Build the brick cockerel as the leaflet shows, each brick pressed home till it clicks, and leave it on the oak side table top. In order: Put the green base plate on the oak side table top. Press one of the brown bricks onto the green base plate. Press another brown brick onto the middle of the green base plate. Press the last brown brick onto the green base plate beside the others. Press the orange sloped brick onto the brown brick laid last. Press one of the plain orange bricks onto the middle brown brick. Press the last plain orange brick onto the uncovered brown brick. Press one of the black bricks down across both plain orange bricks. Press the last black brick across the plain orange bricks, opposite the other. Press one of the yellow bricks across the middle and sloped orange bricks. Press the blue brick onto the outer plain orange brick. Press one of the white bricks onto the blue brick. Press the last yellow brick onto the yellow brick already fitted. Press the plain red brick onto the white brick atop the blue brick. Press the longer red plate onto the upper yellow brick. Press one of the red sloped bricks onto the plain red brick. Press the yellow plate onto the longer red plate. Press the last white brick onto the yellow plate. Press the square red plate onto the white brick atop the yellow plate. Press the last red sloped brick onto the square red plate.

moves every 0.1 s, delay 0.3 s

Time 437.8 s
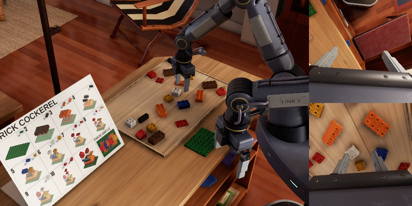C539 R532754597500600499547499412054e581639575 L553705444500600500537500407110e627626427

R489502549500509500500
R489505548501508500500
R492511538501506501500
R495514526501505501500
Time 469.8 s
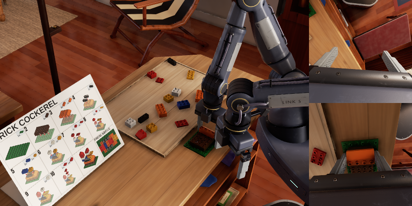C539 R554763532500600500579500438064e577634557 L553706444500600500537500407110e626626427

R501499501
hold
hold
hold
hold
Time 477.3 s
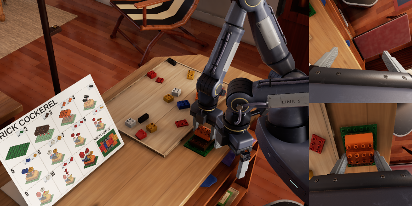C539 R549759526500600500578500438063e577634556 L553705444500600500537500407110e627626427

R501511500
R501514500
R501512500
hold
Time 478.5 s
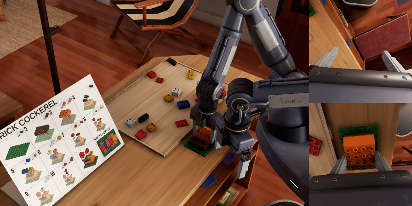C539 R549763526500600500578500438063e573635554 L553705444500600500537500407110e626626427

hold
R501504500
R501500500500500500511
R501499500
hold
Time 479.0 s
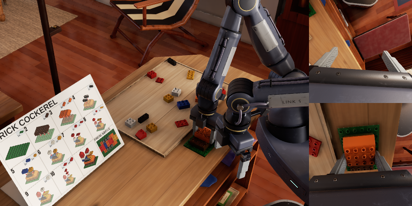C539 R549764526500600500578500438063e573636554 L553705444500600500537500407110e626626427

hold
R501497500
R501487500
R501476502
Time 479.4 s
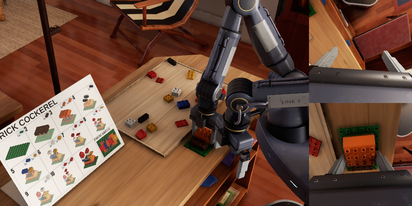C539 R549764526500600500579500438074e573636554 L553705444500600500537500407110e627626427

R502475511500505500500
R502480521500511500500
R502488530500515500500
R502494534500517500500
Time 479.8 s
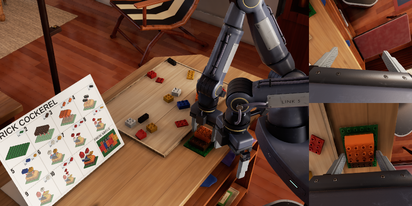C539 R549759526500600500578500438074e578633556 L553705444500600500537500407110e627626427

R502497537500518500500
R502498538500518500500
R502499537500518500500
R503500537501518500500
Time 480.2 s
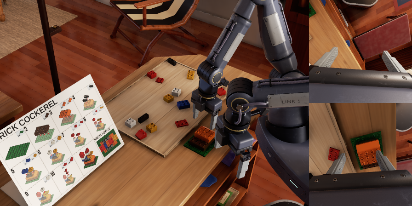C539 R550753536500600500567500426074e588630561 L553705444500600500537500407110e627626427

R503501536501518500500
R502501537500518500500
R502501537500517500500
R503502538500518500500
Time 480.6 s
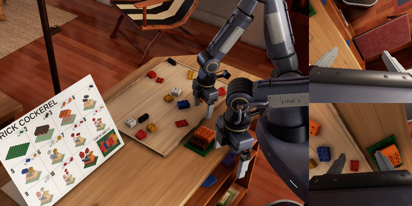C539 R550753554500600500542500409074e593629564 L553705444500600500537500407110e627626427

R502503537500518500500
R502504537501518500500
R502505536501518500500
R503506534500517500500
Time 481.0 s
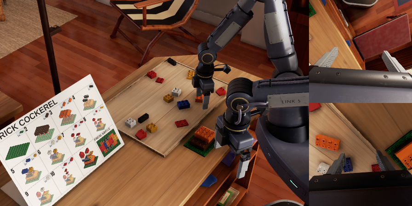C539 R551753570500600499517499401074e594629566 L553705444500600500537500407110e627626427

R503509530500514500500
R502512523501511500500
R501508513501507500500
hold
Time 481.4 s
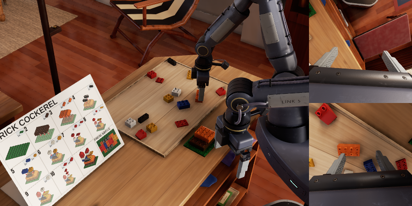C539 R552756585500600500490500400074e591631569 L553705444500600500537500407110e627626427

hold
hold
R501506500
R501512500500499501500
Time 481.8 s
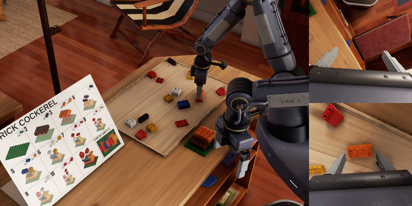C539 R552759592501600500479500402074e588634571 L553705444500600500537500407110e627626427

R501515500
R502513500
R502508499
hold
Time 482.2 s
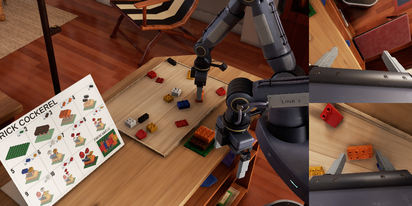C539 R552762592500600500480500402074e586635572 L553705444500600500537500407110e627626427

hold
R501499500500500500460
R501499500500500500460
R501499500500500500460
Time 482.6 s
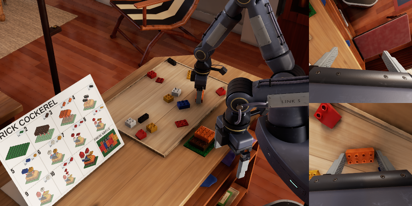C539 R552766592500600500480500402074e583638574 L553705444500600500537500407110e627626427

hold
R501499499500500500490
R501499499500500500490
R501498499500500500490
R501495500
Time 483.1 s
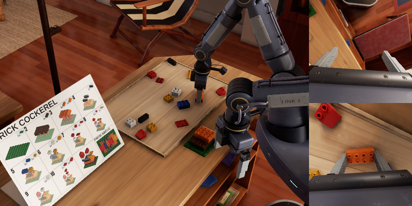C539 R552766592500600500480500402063e583638574 L553705444500600500537500407110e627626427

R501491498500499500500
R500484490500494500500
R500477480500489500500
R499478470500485500500
R497483464500483500500
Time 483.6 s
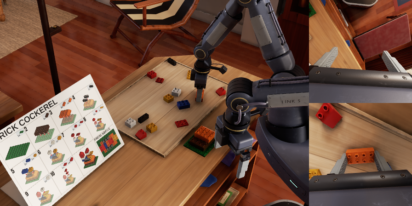C539 R552764592500600500481500402063e585637573 L553705444500600500537500407110e627626427

R496488459500482500500
R497491459500482500500
R497493459500483500500
R497494459499483500500
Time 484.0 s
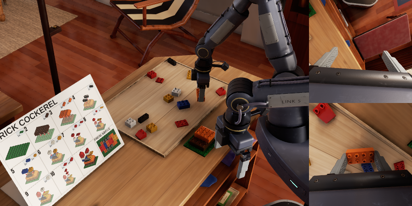C539 R551756580500600500501500400063e591631568 L553705444500600500537500407110e627626427

R497495458499482500500
R497495457500482500500
R497496458500483500500
R497497457499482500500
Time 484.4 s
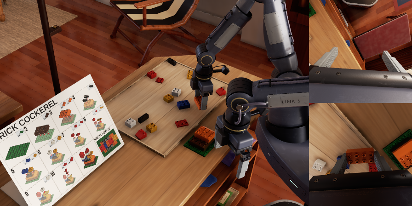C539 R549753563500600500527500404063e592629564 L553705444500600500537500407110e627626427

R497497458499482500500
R497498458500482500500
R496499457500483501500e482505492
R497502459500484500500
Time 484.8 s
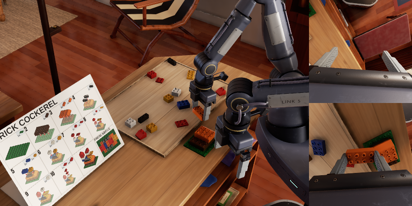C539 R547751545500600500551500414063e590629561 L553705444500600500537500407110e627626427

R498506466499486500500
R498509474499489500500
R499506486
R500502495500498501500
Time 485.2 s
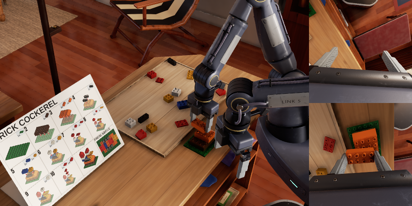C539 R545752527500600501572500430063e582631558 L553705444500600500537500407110e627626427

R501499500
hold
hold
hold
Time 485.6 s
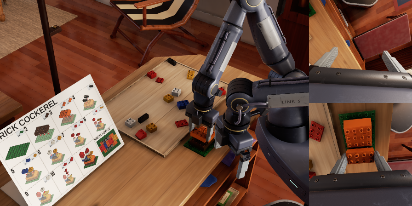C539 R544754520500600500578500438063e577633554 L553705444500600500537500407110e627626427

hold
R500500501
hold
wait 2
R501501499
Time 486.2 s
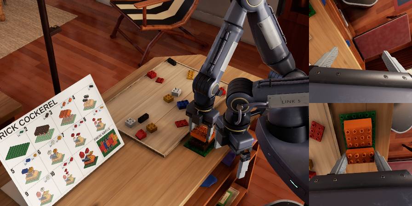C539 R544754520500600500578500438063e577633554 L553705444500600500537500407110e627626427

R500503498
R500507498
R501509499
R502509501
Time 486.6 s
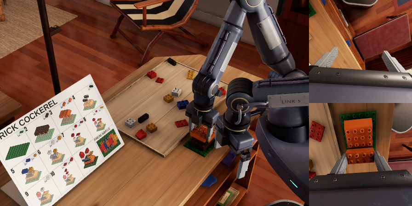C539 R544755520500600500578500438063e577633554 L553705444500600500537500407110e627626427

R502508501
R502506501
R501505500
R501506500
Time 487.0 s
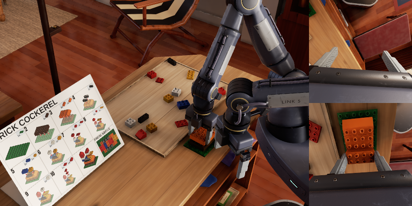C539 R544759520500600500578500438063e574635553 L553705444500600500537500407110e627626427

R501508500
R501510500
R501514500
hold
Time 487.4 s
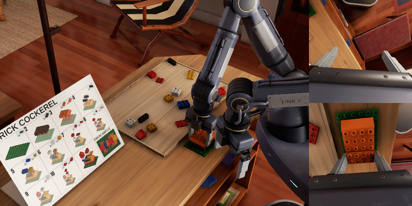C539 R544761520500600500578500438063e571636552 L553705444500600500537500407110e627626427

hold
R501505500
R501500500500500500511
R501499500
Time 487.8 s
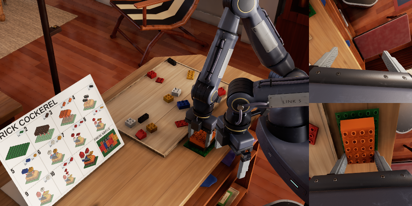C539 R544762520499600500578500438063e570636552 L553705444500600500537500407110e626626427

hold
R502499500
hold
hold
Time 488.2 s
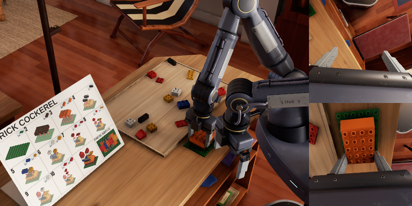C539 R544762520499600500578501438063e571636551 L553706444500600500537500407110e626626427

R501497500
R501489500
R499480501500500500495
R490479508
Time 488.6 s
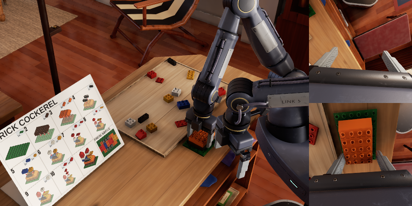C539 R544762520499600500578501438074e571636551 L553705444500600500537500407110e627626427

R478483515500501499486
R468489522500502499500
R462494526500503500490
R461499527
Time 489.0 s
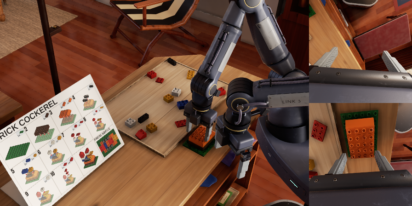C539 R542755521499600500578501438069e576634554 L553705444500600500537500407110e627626427

R460500528500502500491
R460501528500502500500
R460502528500503501491
R460503527500503501500
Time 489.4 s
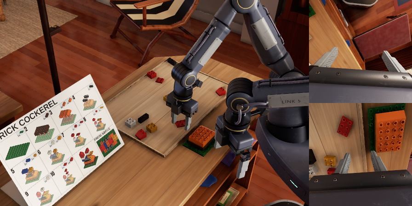C539 R525753533500600500576500435044e573637559 L553705444500600500537500407110e627626427

R461503527500502501495
R461505526501502500500
R463508526501502500500
R471511520500502501500
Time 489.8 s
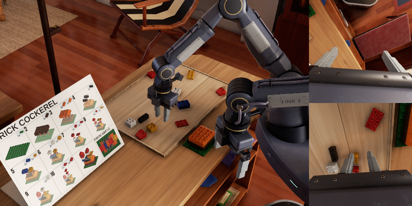C539 R508754545500600499574499433027e566643562 L553705444500600500537500407110e627626427

R480512514
R490508507
hold
hold
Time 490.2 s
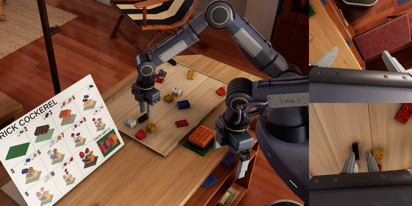C539 R493758555500600499572499431027e558653564 L553705444500600500537500407110e627626427

hold
hold
hold
R501498499
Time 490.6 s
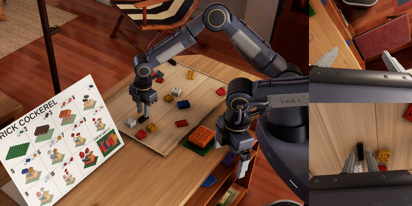C539 R492760556500600500572500430027e556656565 L553705444500600500537500407110e627626427

R501498498
hold
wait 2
R501505500
R501512500
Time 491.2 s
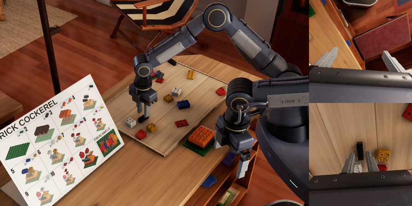C539 R491759556500600500572500430027e556656564 L553705444500600500537500407110e627626427

R501515500
R501513500
R502507500
hold
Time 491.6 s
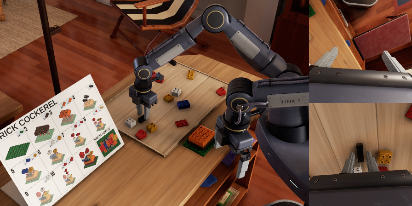C539 R491763556500600500572500430027e555657564 L553705444500600500537500407110e627626427

R501499500
R501499500500500500473
hold
hold
hold
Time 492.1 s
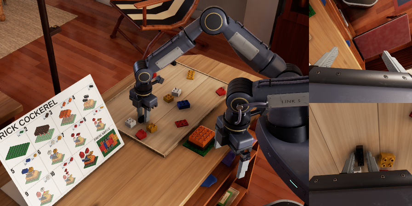C539 R491766556500600500572500430027e554659565 L553705444500600500537500407110e627626427

R501499499
hold
R501498499
R501495500
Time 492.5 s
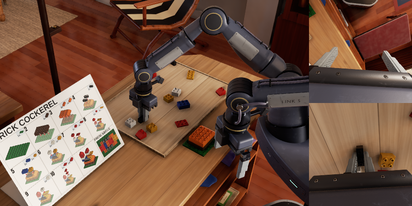C539 R492766556500600500572500430015e554659565 L553705444500600500537500407110e627626427

R503490499
R512481493e511486501
R523473487500499500500e518477500
R535474480500498500500e524470497
R543480476500498499500e525470495
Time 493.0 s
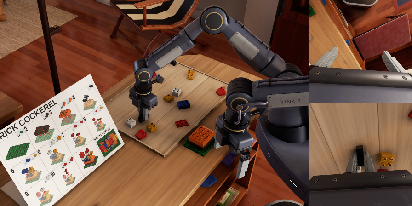C539 R492764556500600500572500430015e554658565 L553705444500600500537500407110e627626427

R547487474500498499500e524474494
R548490473500497499500e525476494
R549492473e524479494
R549493473500498500500e523481494
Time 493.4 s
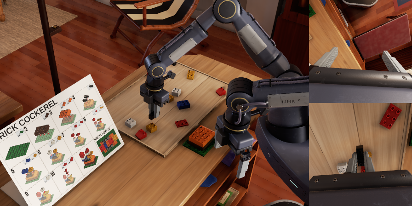C539 R505755548500600500573500432015e564646564 L553705444500600500537500407110e627626427

R550494472500498500500
R548495473500498500500
R549497472500498499500
R547500473500498499500
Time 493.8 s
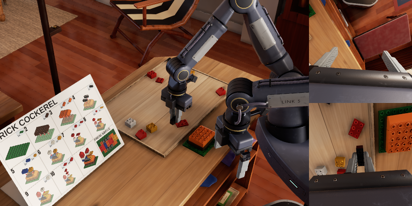C539 R525751537500600500576500434015e575637561 L553705444501600500537500407110e627626427

R539505478500498500500
R529509484
R516507491499499499500
hold
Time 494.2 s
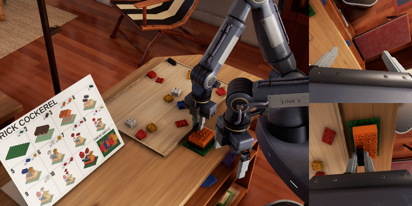C539 R545750525500600500577500437015e583631558 L553705444500600500537500407110e627626427

R502499500
hold
R501500501
R499502502
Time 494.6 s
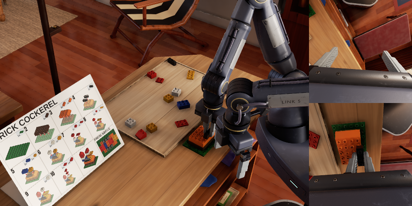C539 R553753521500600500578500438015e582631556 L553705444500600500537500407110e627626427

R498504503
R499505502
R500506500
R501506500
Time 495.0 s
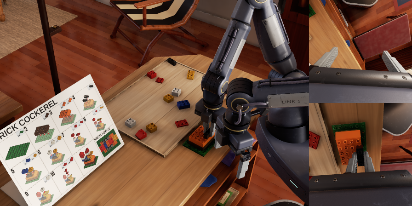C539 R552753521501600500578499438015e582631556 L553705444500600500537500407110e627626427

R501507500
R501508500
R501509500
R501509500
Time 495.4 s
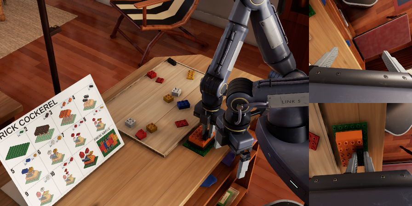C539 R552756522500600500579499438015e579632555 L553705444500600500537500407110e627626427

hold
hold
R501504500
R501500500500500500511
